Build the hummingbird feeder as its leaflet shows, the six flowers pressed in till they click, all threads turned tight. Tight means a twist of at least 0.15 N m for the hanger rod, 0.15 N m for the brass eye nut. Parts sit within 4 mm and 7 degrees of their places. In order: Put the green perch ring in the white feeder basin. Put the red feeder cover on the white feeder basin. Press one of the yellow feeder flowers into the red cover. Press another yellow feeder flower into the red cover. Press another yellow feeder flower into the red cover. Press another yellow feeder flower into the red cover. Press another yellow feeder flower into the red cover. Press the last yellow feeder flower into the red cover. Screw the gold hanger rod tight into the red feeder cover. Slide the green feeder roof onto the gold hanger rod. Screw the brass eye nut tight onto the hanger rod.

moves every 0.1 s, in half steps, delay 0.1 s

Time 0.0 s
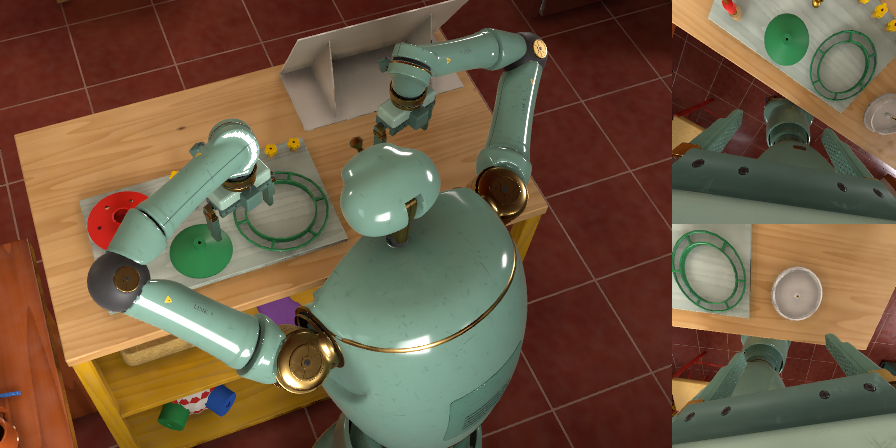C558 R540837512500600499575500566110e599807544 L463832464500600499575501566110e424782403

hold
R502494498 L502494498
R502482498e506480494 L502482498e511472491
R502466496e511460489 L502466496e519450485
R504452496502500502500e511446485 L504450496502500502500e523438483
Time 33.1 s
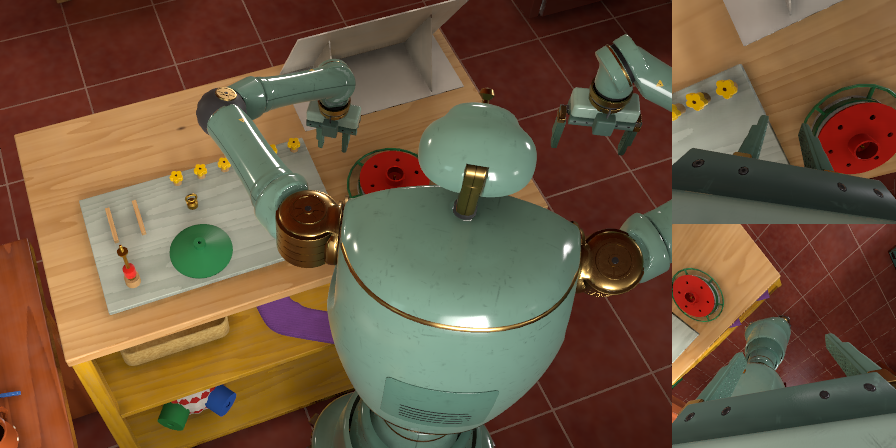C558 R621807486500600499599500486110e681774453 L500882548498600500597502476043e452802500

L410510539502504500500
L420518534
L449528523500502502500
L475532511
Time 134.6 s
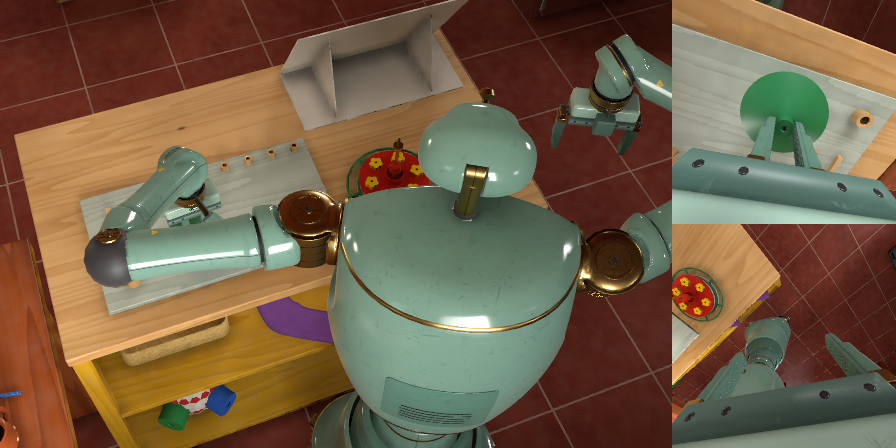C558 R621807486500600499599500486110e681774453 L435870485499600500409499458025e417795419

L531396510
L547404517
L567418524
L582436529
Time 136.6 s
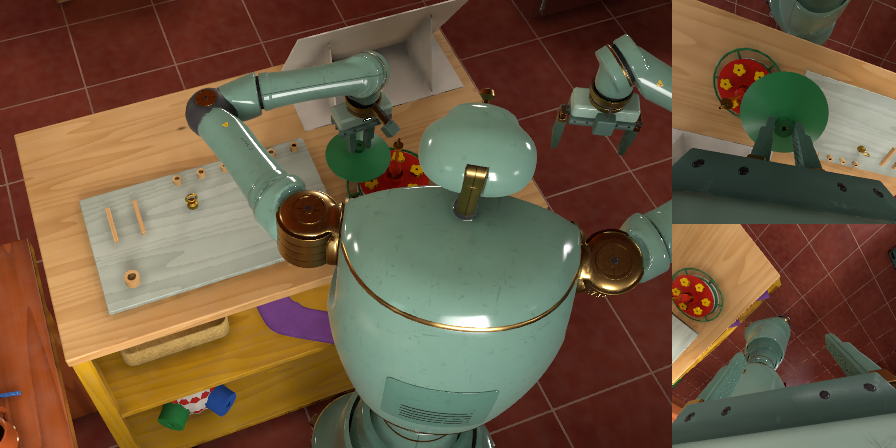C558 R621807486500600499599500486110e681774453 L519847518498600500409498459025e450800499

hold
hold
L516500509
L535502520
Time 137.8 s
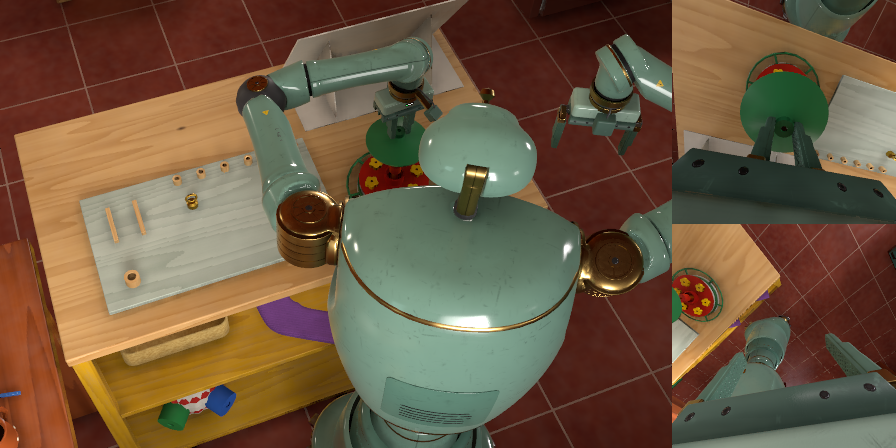C558 R621807486500600499599500486110e681774453 L540852531498600500409498459025e472803509

L502512500
hold
hold
hold
hold
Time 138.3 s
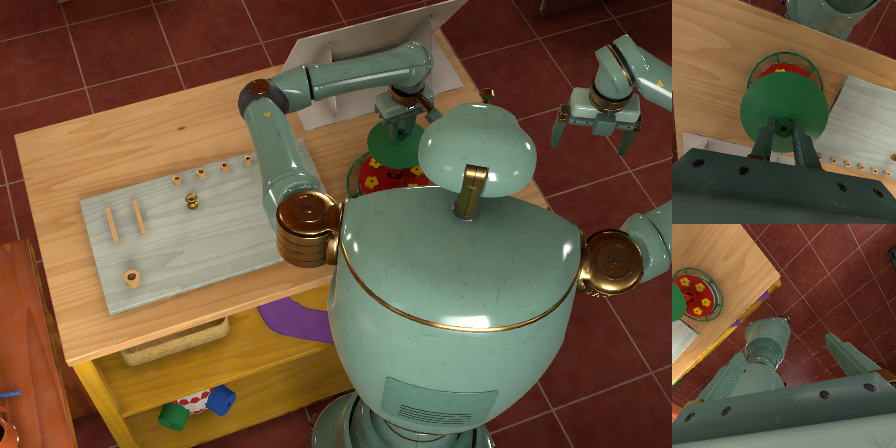C558 R621807486500600499599500486110e681774453 L540854531498600501409498459025e472805509

L498500498
L498502498
L500506498
L500510498
L500512500
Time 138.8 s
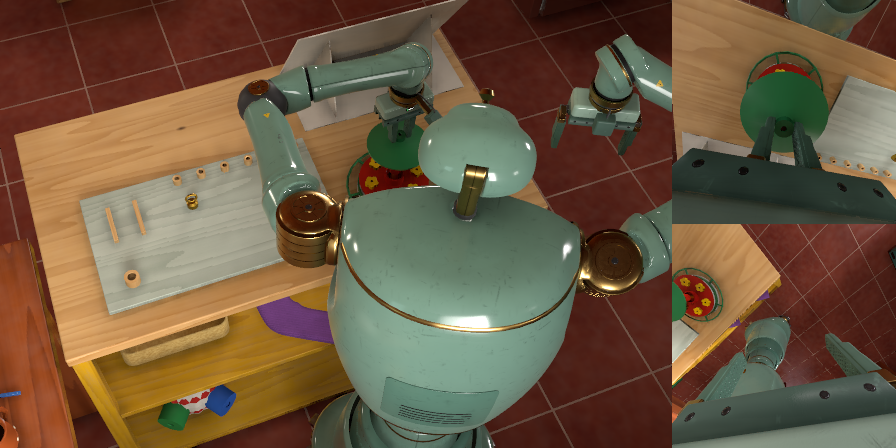C558 R621807486500600499599500486110e681774453 L540856531498600501409498459025e472806509

L500512500
L500510500
L500510498
L500510498
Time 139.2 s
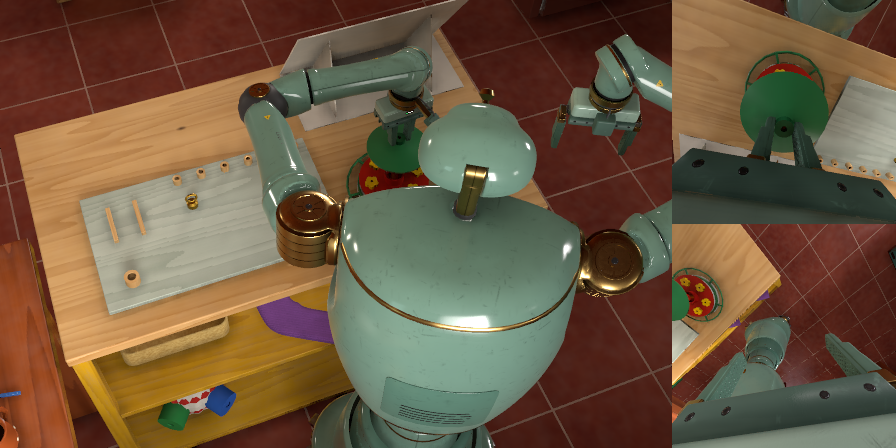C558 R621807486500600499599500486110e681774453 L540858531498600500409498459025e472807509

L500510498
L500510500e500516496
L498510500
hold
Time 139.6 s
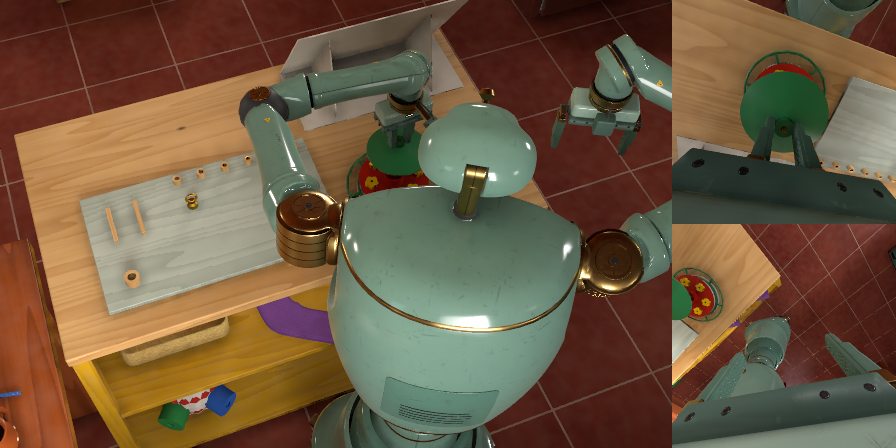C558 R621807486500600500599500486110e681774453 L540860531498600500409498459025e472810508

L500502498500498500500
hold
hold
L500500500500500500513
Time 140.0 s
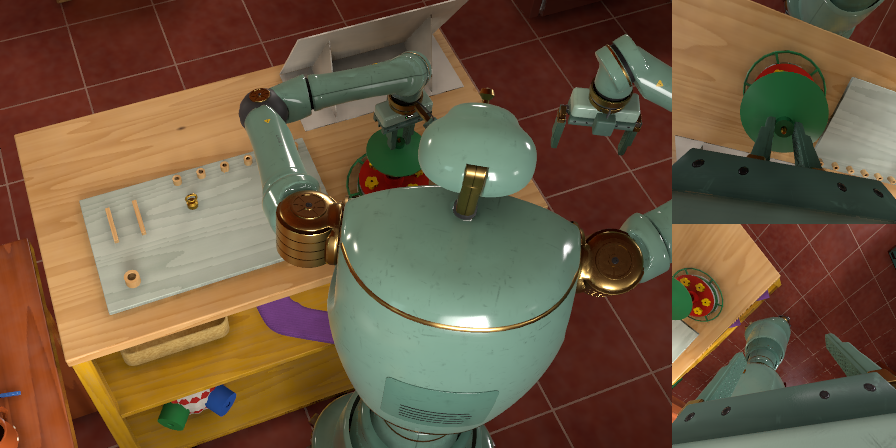C558 R621807486500600499599500486110e681774453 L540861531498600500409498458025e472810508

hold
hold
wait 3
L498480498
L494460498
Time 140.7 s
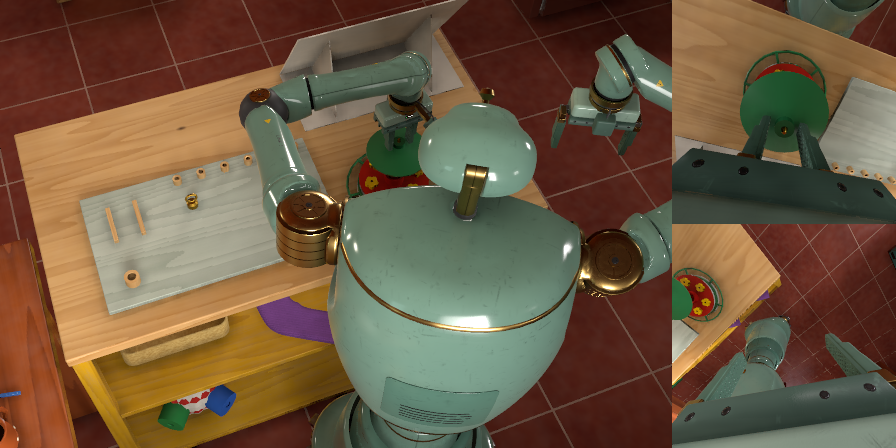C558 R621807486500600499599500486110e681774453 L540861531498600500409498458038e472809509

L470454494500490500500
L442460491500478500500
L415476487500470500500
L399490486500466500500
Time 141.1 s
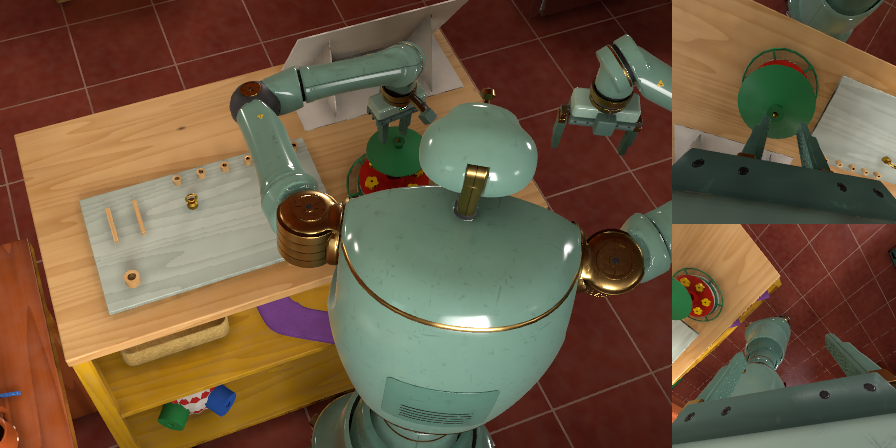C558 R621807486500600499599500486110e681774453 L532852530498600501414499449038e462803506

L391498484500464500500
L391500484498464500497
L391500484498464500500
L391500484498466502500
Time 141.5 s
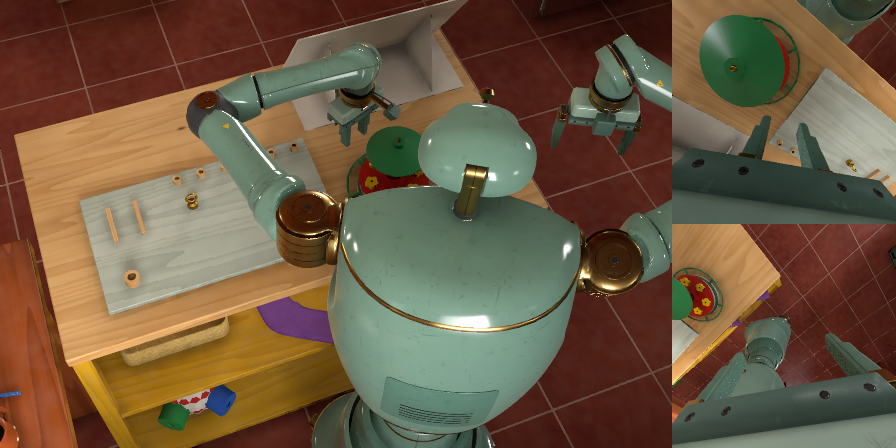C558 R621807486500600499599500486110e681774453 L510852527499600501429500429035e443801494

L391500484500466502500
L391500484500464502500
L391500484500464500500
L391500484500466500500
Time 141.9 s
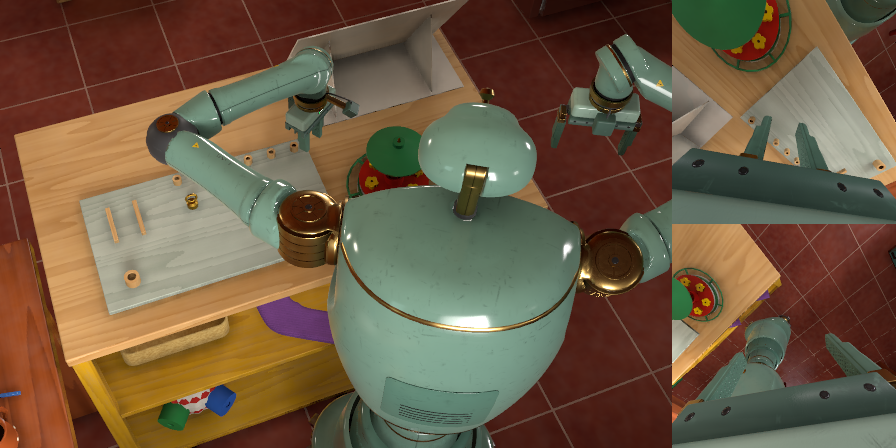C558 R621807486500600499599500486110e681774453 L488851523498600501450500414035e429799478

L391500486500466502500
L393500486500466502497
L393500486500466500500
L393502486500466500500
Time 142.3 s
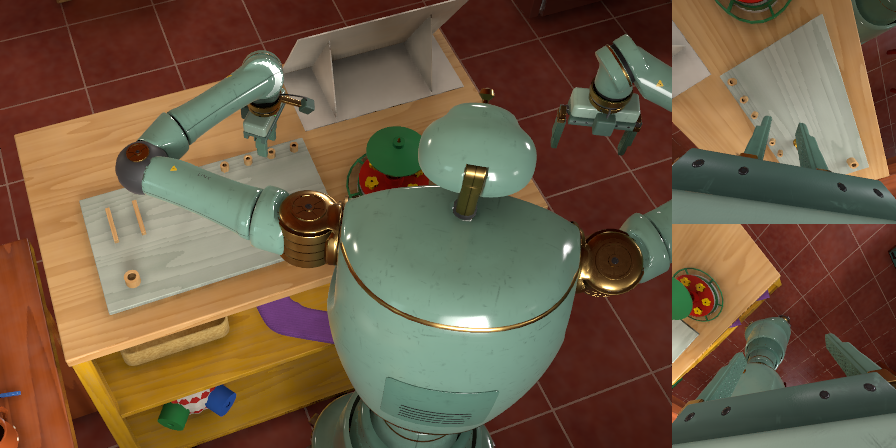C558 R621807486500600499599500486110e681774453 L465852520498600500472500404032e420797461

L393508486500464500500
L395518486500464502500
L403536486500466502500
L413554487500466500500
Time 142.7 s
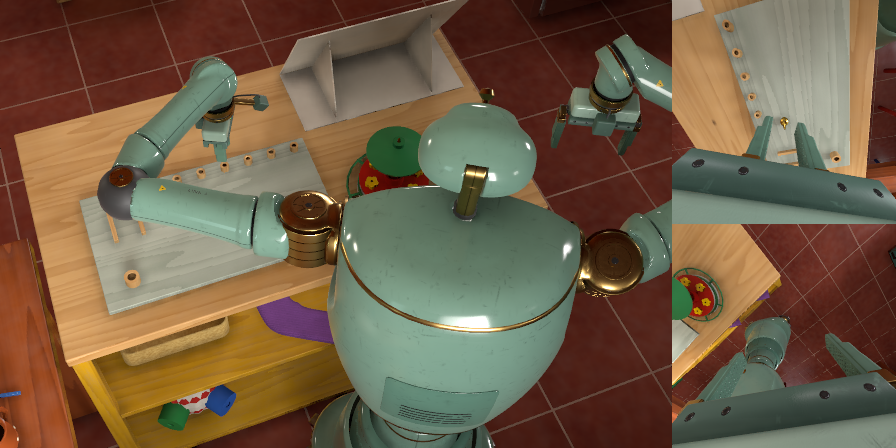C558 R621807486500600499599500486110e681774453 L443855517499600500498500400032e417795449

L426574490500466500500
L442586493500466500500
L464594496502468500500
L482592499502470500500
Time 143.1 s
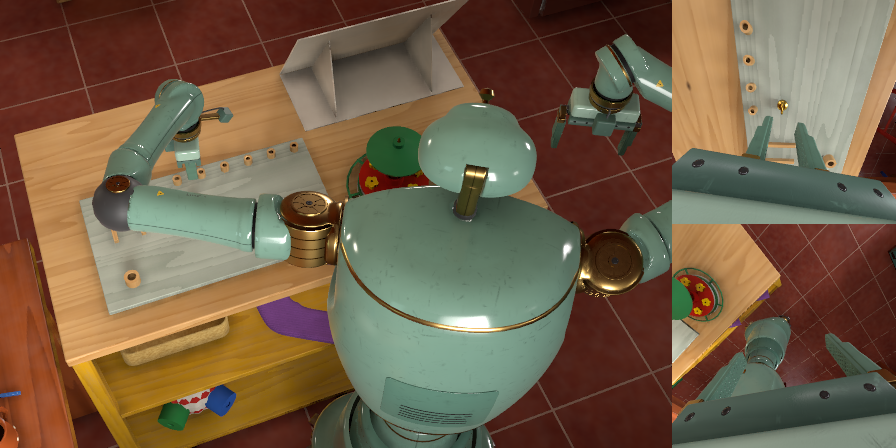C558 R621807486500600500599500486110e681774453 L428871515499600499522499403032e417796447

L494574500502478500500
L500552500500486500500
L502526498
L502508500
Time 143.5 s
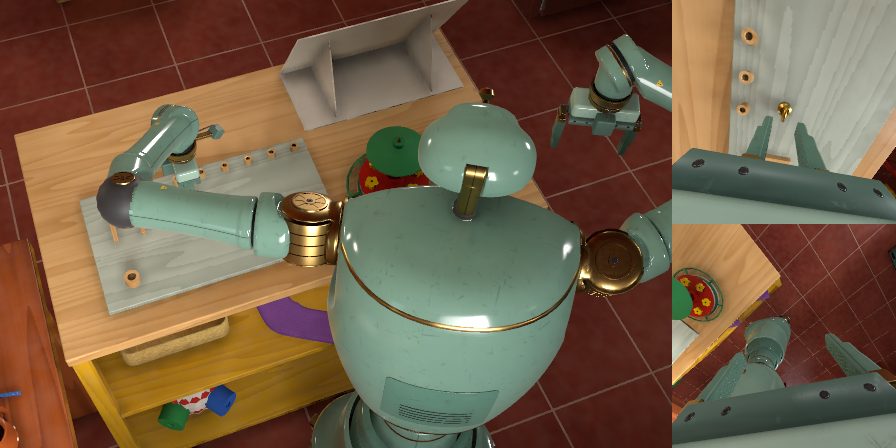C558 R621807486500600499599500486110e681774453 L427885515499600499536499407032e417798451

L502500500502500500500
hold
hold
L500510500
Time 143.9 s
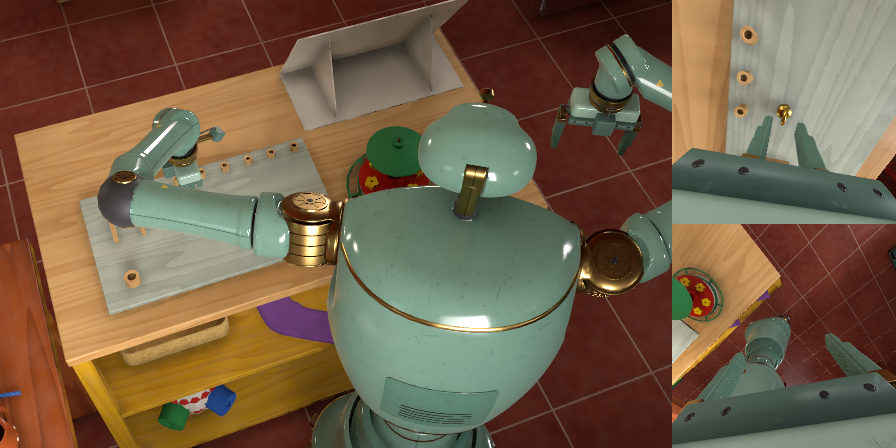C558 R621807486500600499599500486110e681774453 L427885515499600500536500407032e417798451

L500522500500502500500
L502530500
L502532500
L500528500
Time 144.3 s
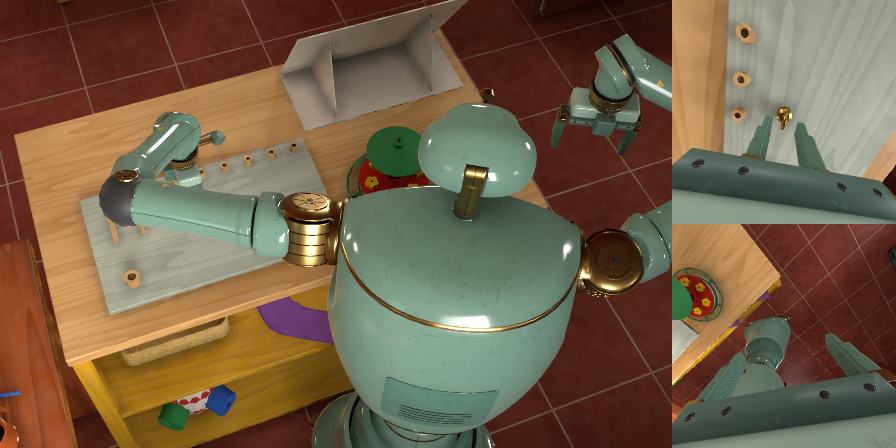C558 R621807486500600499599500486110e681774453 L427890515499600499535500406032e418800453

L500522498
L500512498
L500504498
L500500500
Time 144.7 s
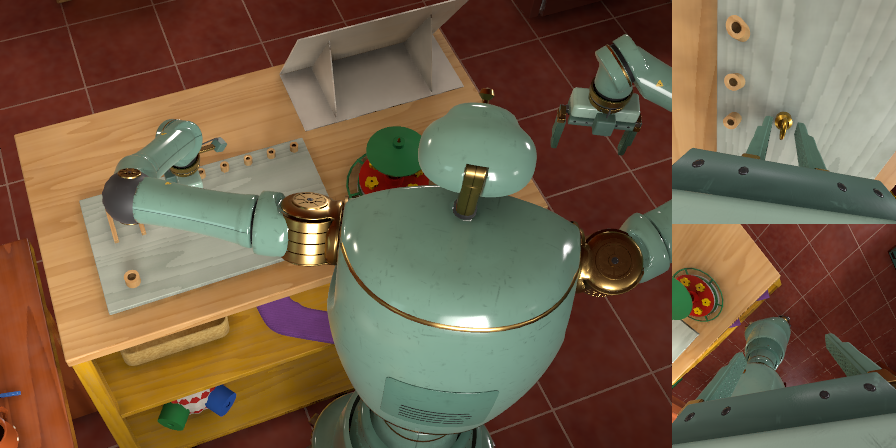C558 R621807486500600499599500486110e681774453 L427894515499600499535500406032e418801454

L500500500500500500468
hold
hold
hold
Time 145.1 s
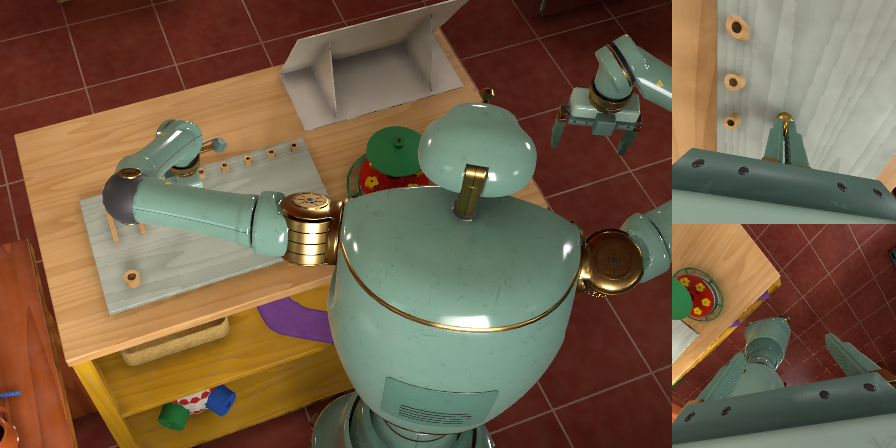C558 R621807486500600499599500486110e681774453 L427894515499600499535500406005e418801454

hold
hold
L500478500
L500454500500498500500
L500426500500492500500
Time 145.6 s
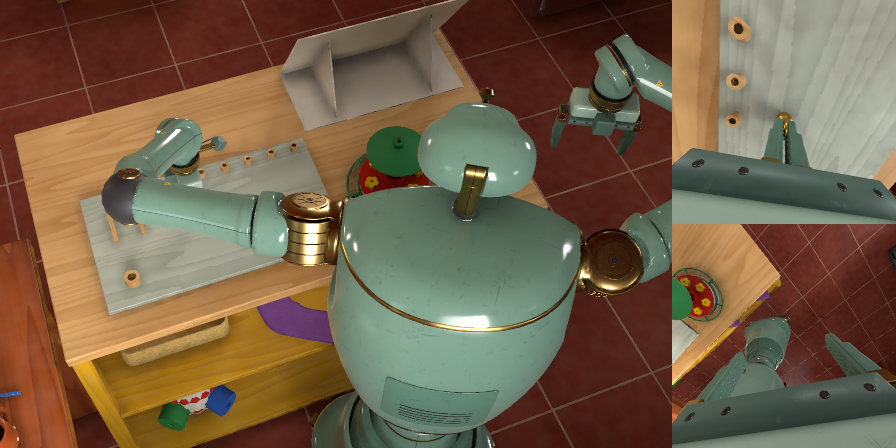C558 R621807486500600499599500486110e681774453 L427890515499600500536500407005e418799452

L502408498500484500500
L508394500500474500500
L516392501498466500500
L532396504498464498500
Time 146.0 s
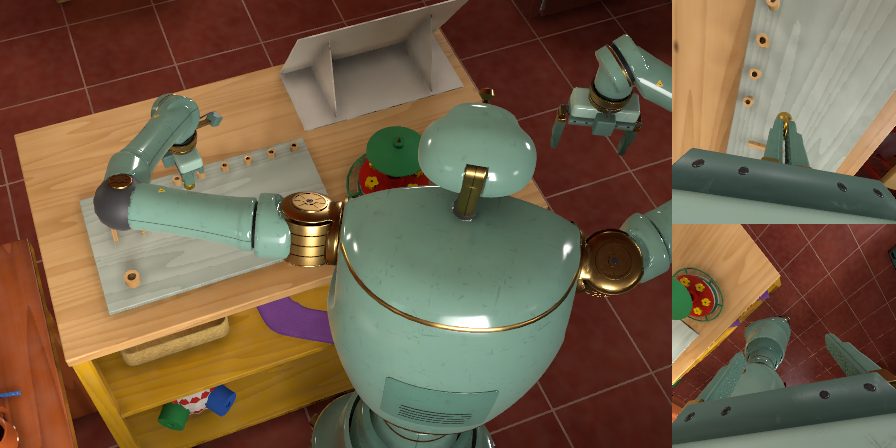C558 R621807486500600499599500486110e681774453 L429869515498600500551501414005e417795446

L548404507500462498500
L568418510500462500500
L585434513498462500500
L599454516498462498500
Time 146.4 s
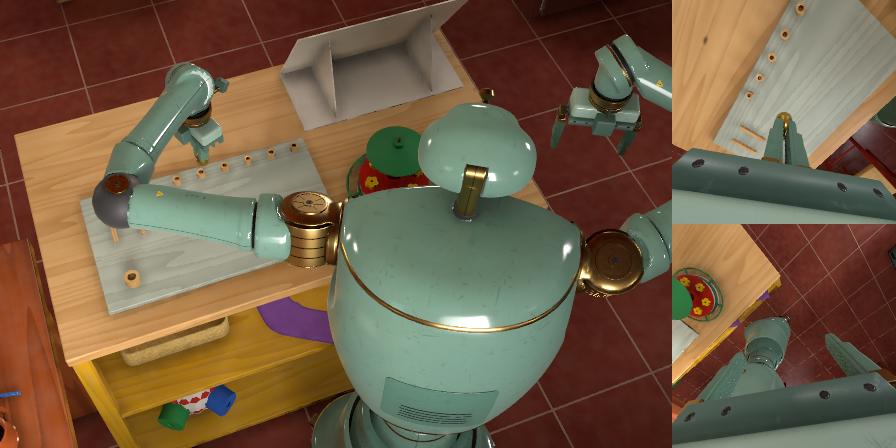C558 R621807486500600499599500486110e681774453 L442852517498600500572501431005e417794449

L607470518500462498500
L609486516500464498500e518510569
L611494516500464498500
L611496518500462498500
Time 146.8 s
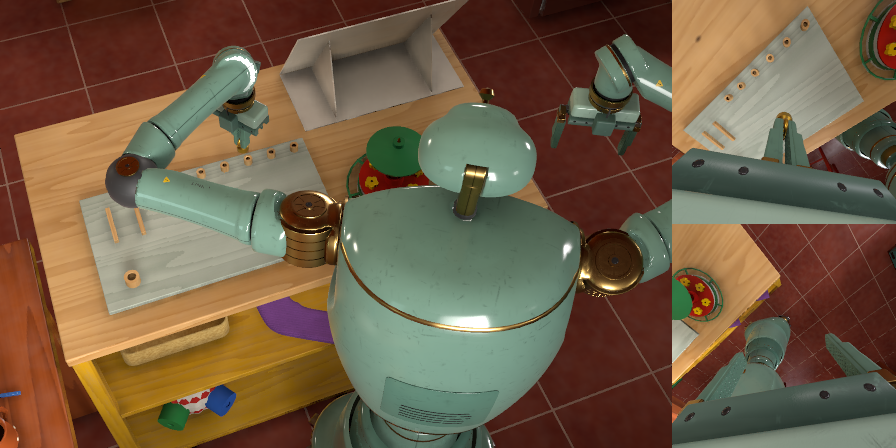C558 R621807486500600499599499486110e681774453 L467848522498600500590501456005e421797463

L609500516500462498500
L609500516500462498500
L609498516500464498500
L609498518500464498500
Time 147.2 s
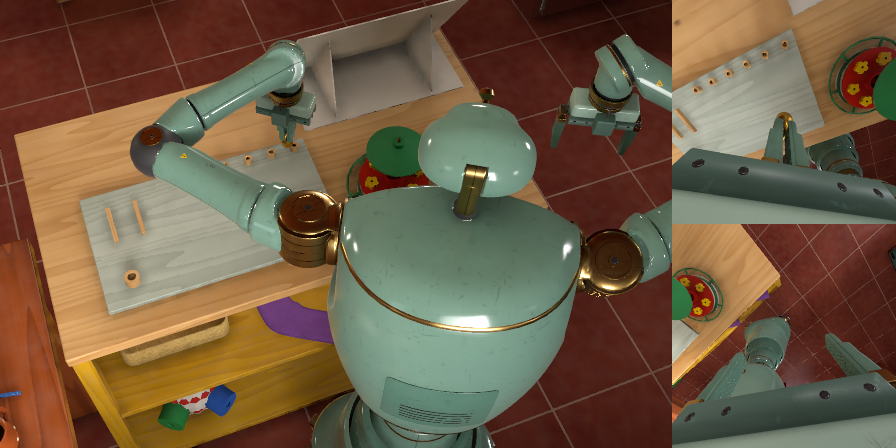C558 R621807486500600499599499486110e681774453 L487848525498600500597502478005e431798481

L609498518500462498500
L609498516500462500500
L609498516502462500500
L609498516502462498500
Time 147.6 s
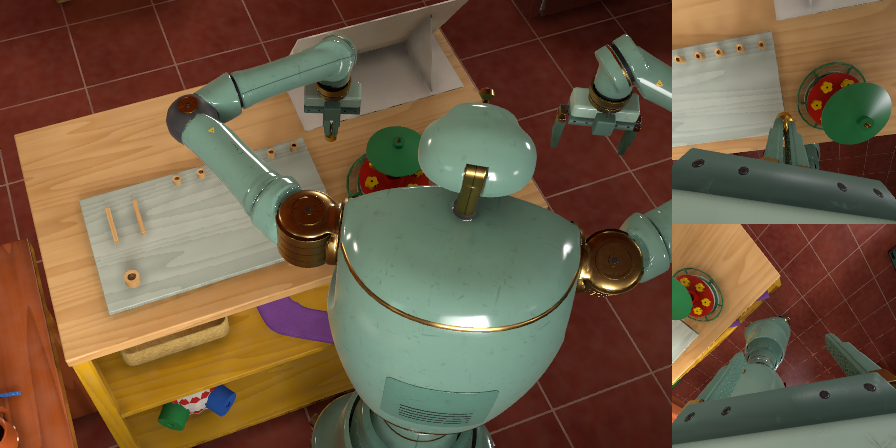C558 R621807486500600499599499486110e681774453 L510848529497600500600503505005e446796497

L609498518500464498500
L605500518500464498500
L597502516502466498500
L575506512502476498500
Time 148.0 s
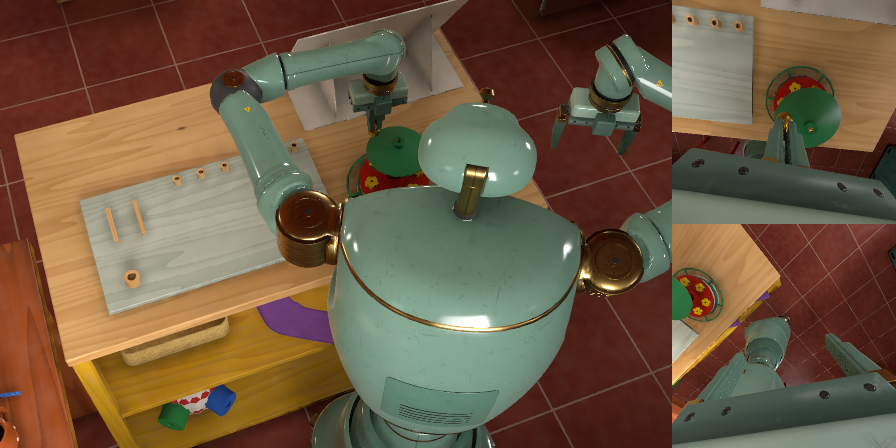C558 R621807486500600499599499486110e681774453 L531848533497600500595503530005e465793507

L548510509502486498500
L522508503
L506504500500498498500
hold
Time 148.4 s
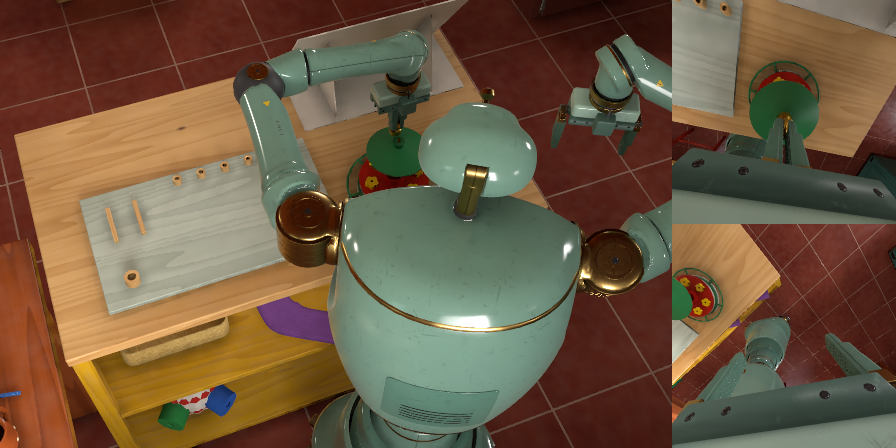C558 R621807486500600499599500486110e681774453 L538850534498600500593502536005e471794509

hold
L504498492
L511500483
L511502481
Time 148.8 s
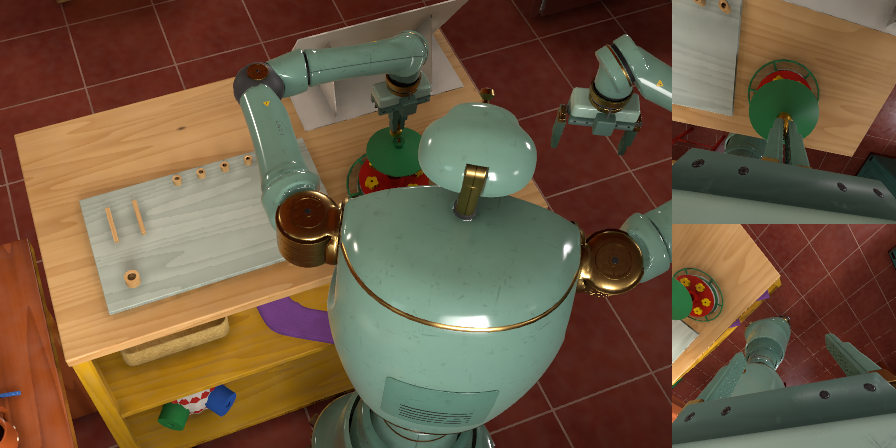C558 R621807486500600499599500486110e681774453 L539850533498600500593502536005e471794510

L509504486
L504504492
hold
hold
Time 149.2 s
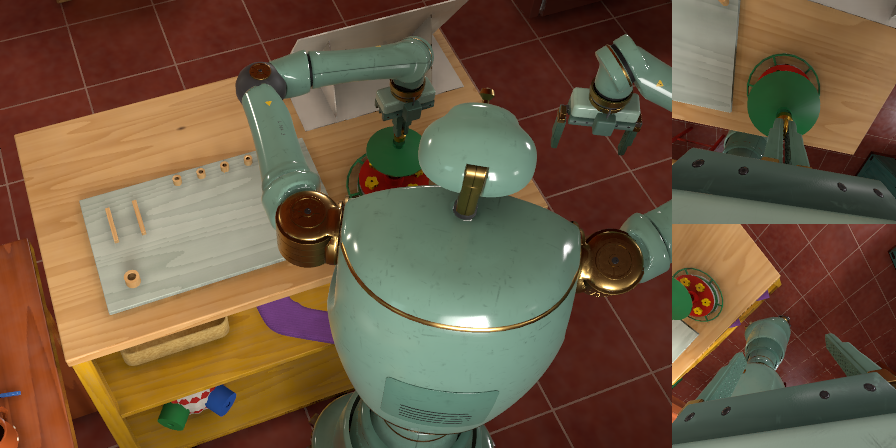C558 R621807486500600499599500486110e681774453 L540851531498600500593502536005e472794510

hold
L500500498
L498504498
L498510498
L500512498
L500508498
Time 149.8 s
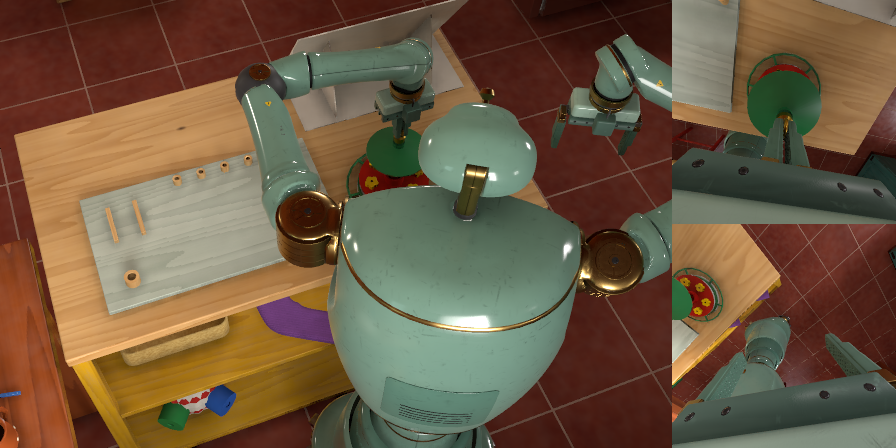C558 R621807486500600499599500486110e681774453 L540852531498600500593502536005e472795510

hold
hold
L500502498500514500500
L500502500500536500500
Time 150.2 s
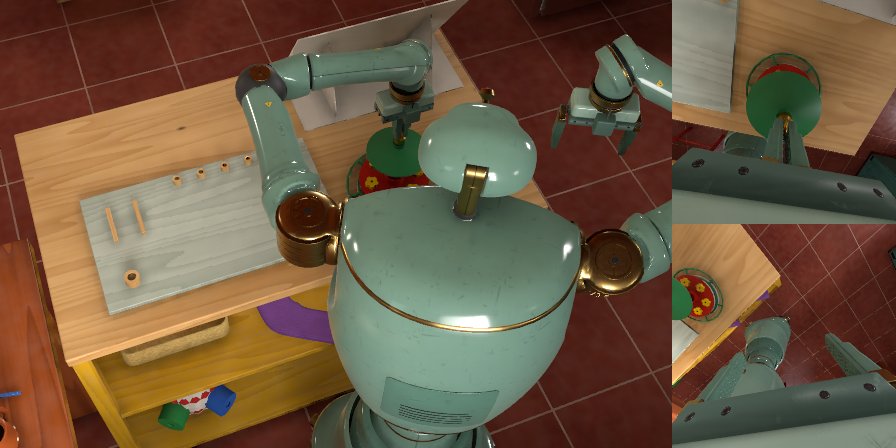C558 R621807486500600499599500486110e681774453 L540853531498600500593502536005e472795510

L500502500500566500500
L500502500500592500500e502532500
L498502500500606500500
L500502500500610500500
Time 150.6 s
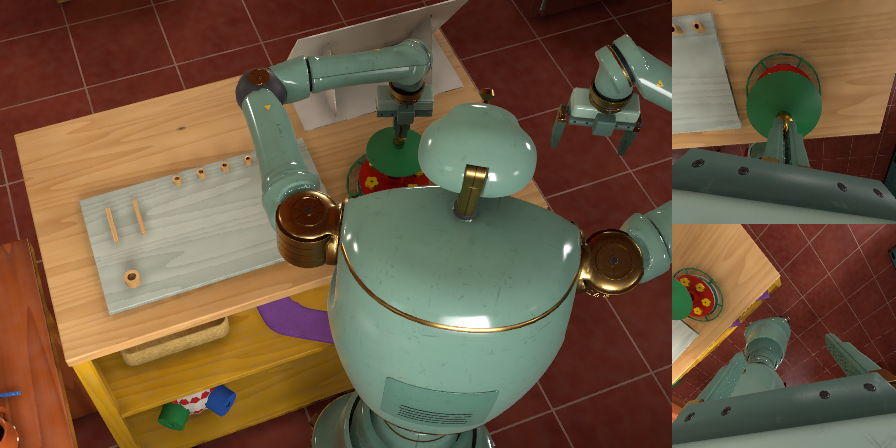C558 R621807486500600499599500486110e681774453 L540853531498600500599502485005e472800510

L500500500500610502500e502538496
L500500500500610502500
L500500500500610500500
L500500498500610500500
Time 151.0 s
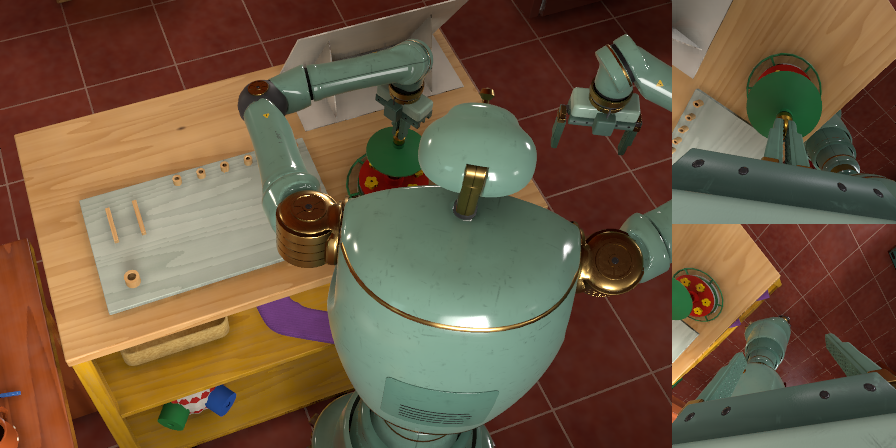C558 R621807486500600499599500486110e681774453 L540853531498600500559501419005e472807509

L500500498500608502500
L500500498500608502500e510536495
L498500498500608502500
L498500498500610502500
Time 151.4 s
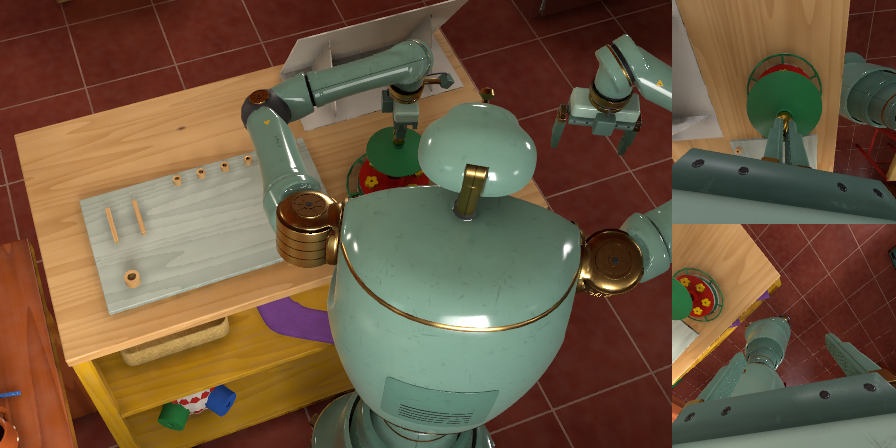C558 R621807486500600499599500486110e681773453 L540853531498600500484499401005e474814508

L500500500500610502500e512534495
L500500500502608502500
L500500500502608500500e504510498
L500500500502608500500e498496500
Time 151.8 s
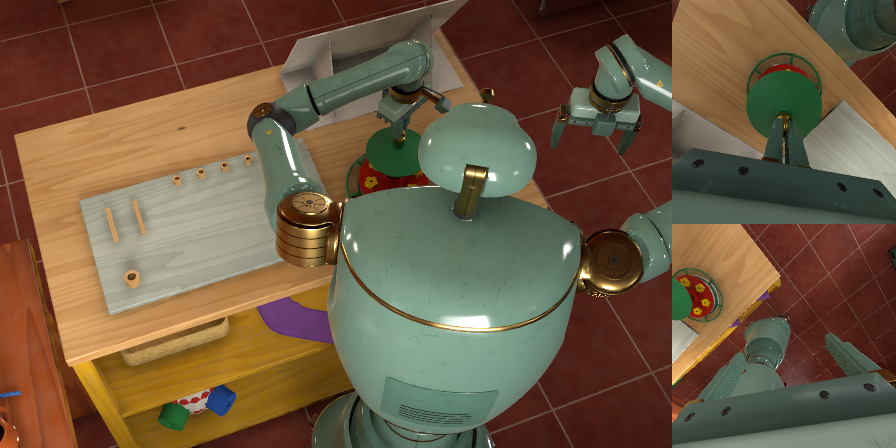C558 R621807486500600499599500486110e681774453 L540853531498600500419498442005e476819507

L500500500502608500500e500498500
L500500500500608502500e500500500
L500500500502610502500e500500500
L498500498502610500500e500502500
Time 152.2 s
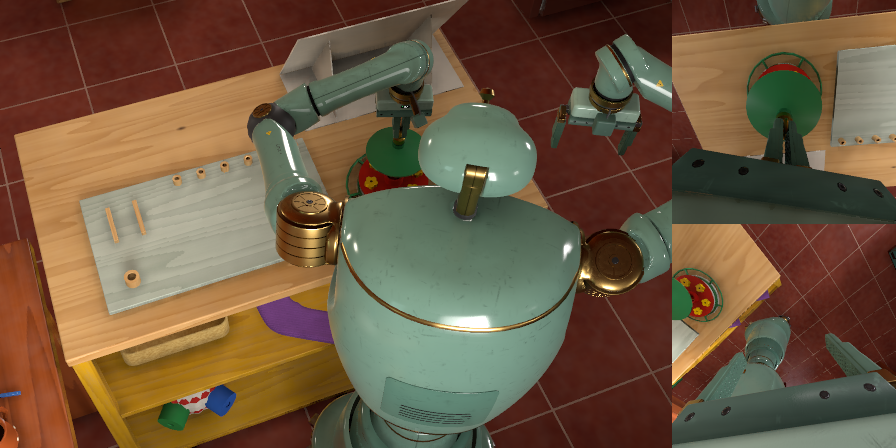C558 R621807486500600499599500486110e681774453 L540853531498600500401498516005e476819507

L498500498500608500500e500504500
L500500500500608500500e500502500
L500500500500608500500e500500500
L500500500500610500500e500502498
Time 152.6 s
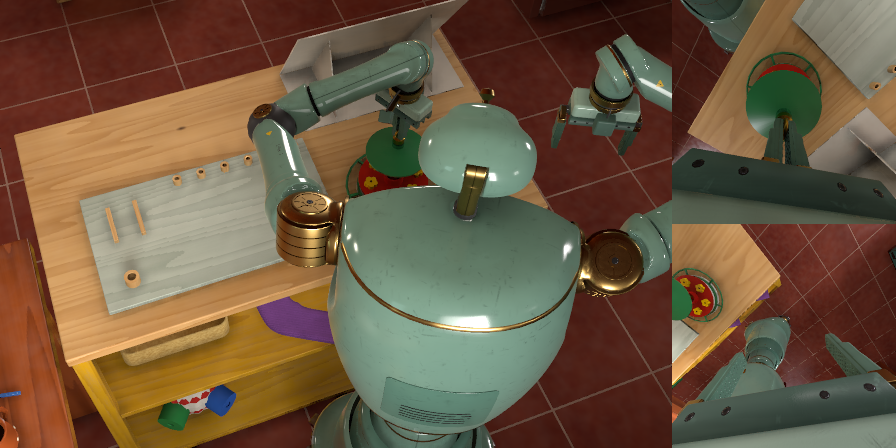C558 R621807486500600499599500486110e681774453 L540853531498600500442499581005e476819507

L500500500500610500500e502504498
L498500500500602500500
L498500500500564500500
hold
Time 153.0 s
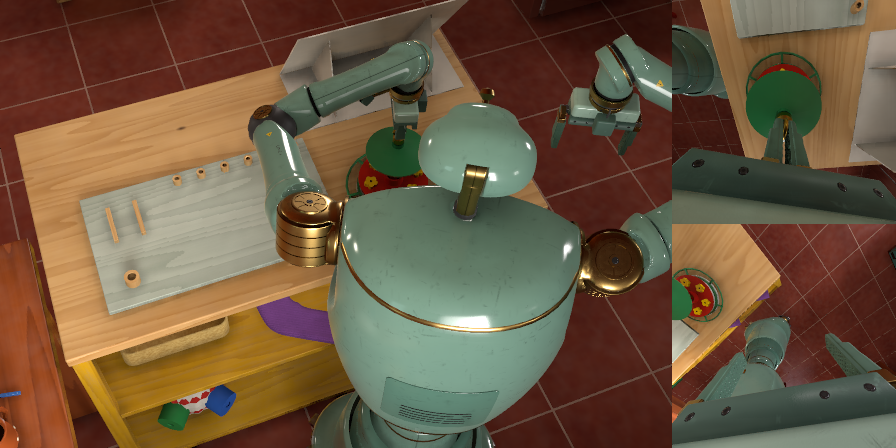C558 R621807486500600499599500486110e681774453 L540853531499600500514501599005e476821506

L500500500502504500500
hold
hold
L500500500500500500535
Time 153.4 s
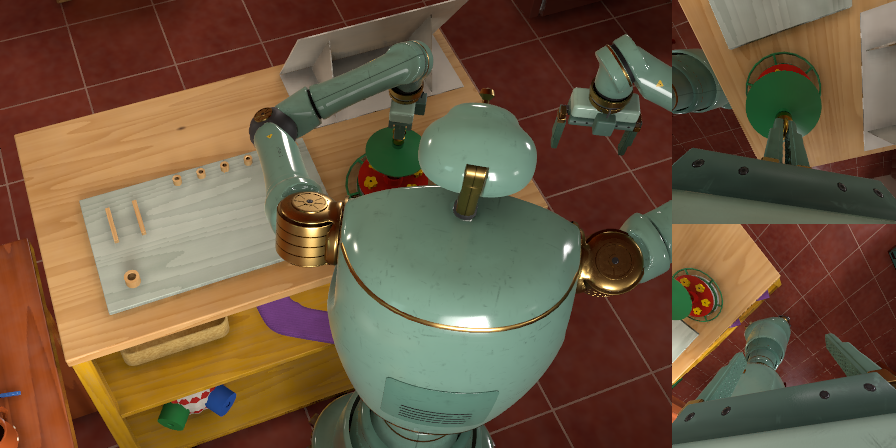C558 R621807486500600499599500486110e681774453 L540853531499600500516500599005e476821506

hold
hold
hold
L500498498502498500500
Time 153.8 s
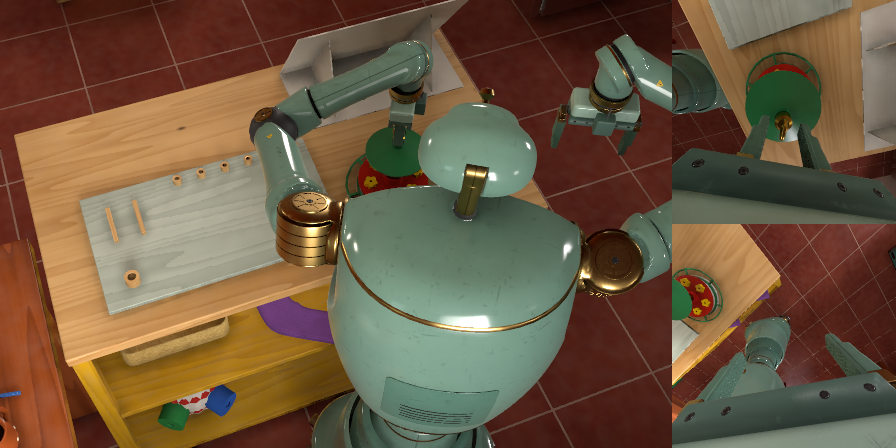C558 R621807486500600499599500486110e681774453 L540853531499600500516501599040e477821506

L500498498500484500500
L500496500500466500500
L500498500500436500500
L500498500500412500500
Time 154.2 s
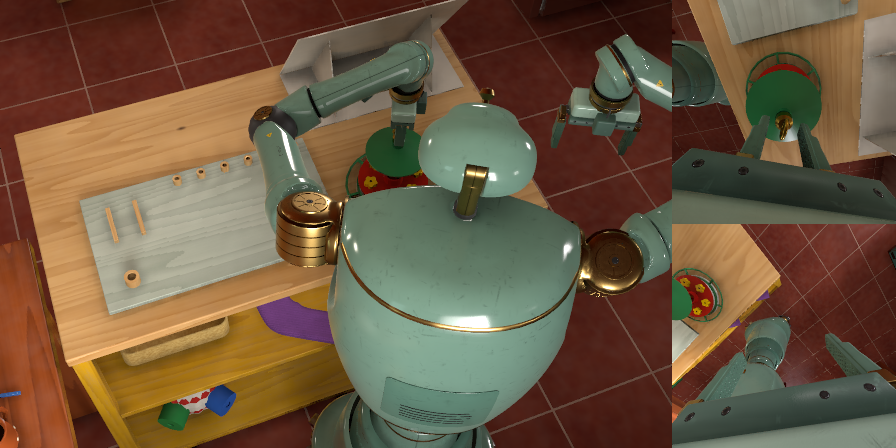C558 R621807486500600499599500486110e681774453 L540853531498600500491500600040e476818507

L500498500500398500500
L500498498500396500500
L500500498500396500500e494472506
L500498498502396500500
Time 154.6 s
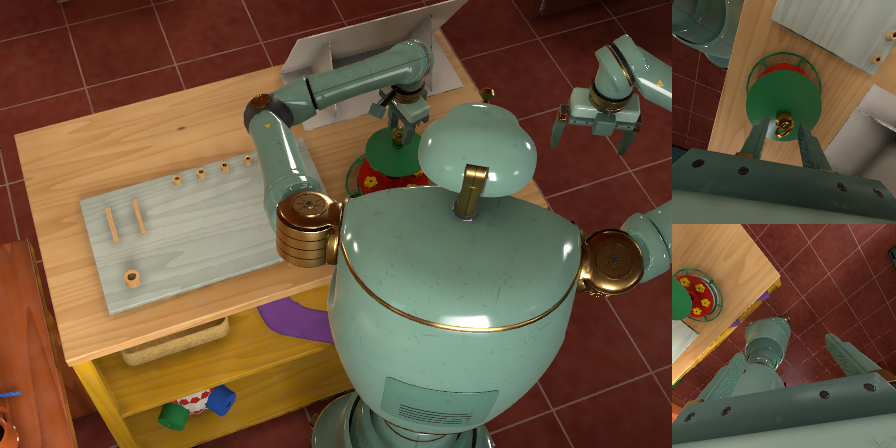C558 R621807486500600499599500486110e681774453 L540853531498600500433499574040e474811509

L500498500502396500500
L500498500500396498500
L500500498500396498500
L500500498500396500500
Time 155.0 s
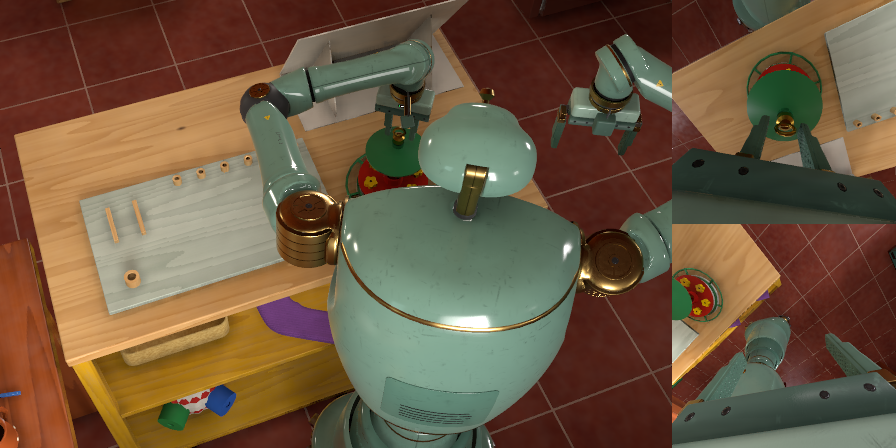C558 R621807486500600499599500486110e681774453 L540853531498600500400498507040e472805509

L500498498500396500500
L500498498500394498500e494476500
L500498498500396498500
L500500500500402500500
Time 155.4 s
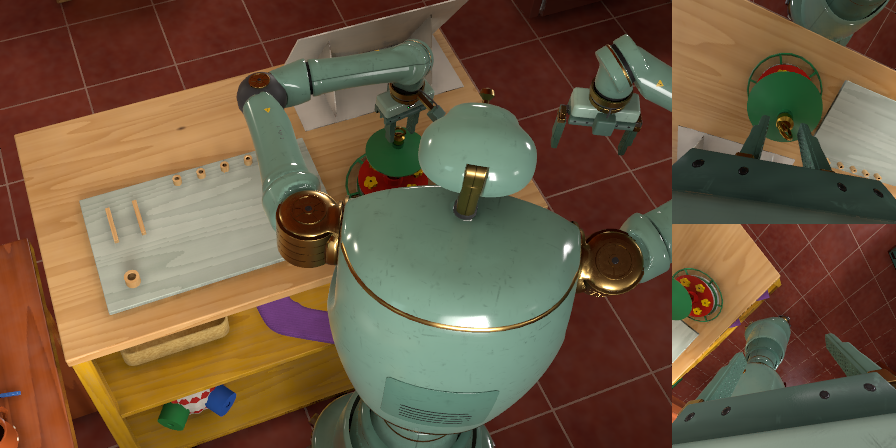C558 R621807486500600499599500486110e681774453 L540853531499600500423499436040e472799510

L500500500500438500500
L500498500500476500500
hold
L500498498500500500460
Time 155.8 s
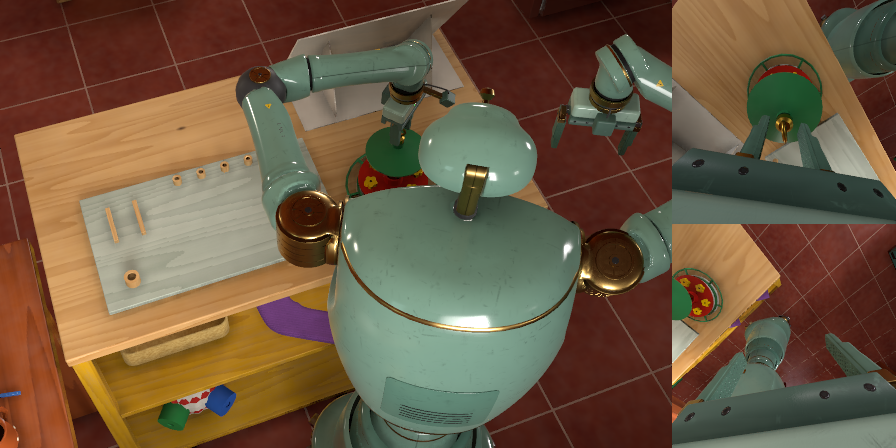C558 R621807486500600499599500486110e681774453 L540853531498600500452499413040e472796510

L500500498
hold
hold
L500500500500504500500
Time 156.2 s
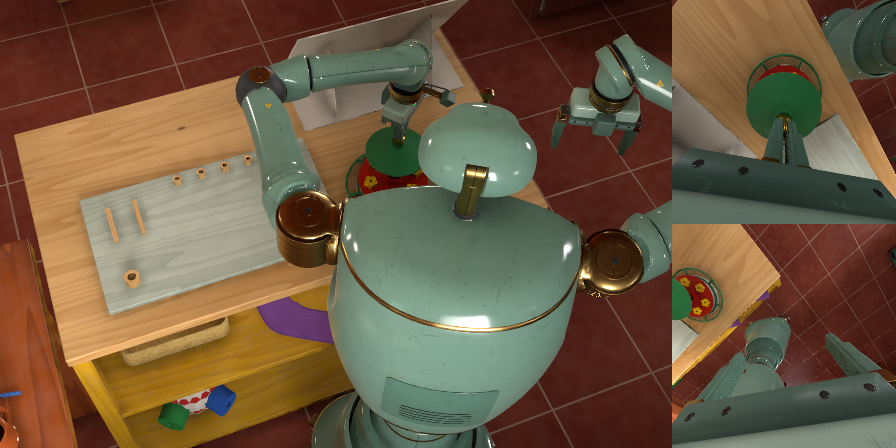C558 R621807486500600499599500486110e681774453 L540853531498600500451499413005e472796510

L500502500500516500500
L500504500500534500500
L500506500500562500500
L500506500500588500500
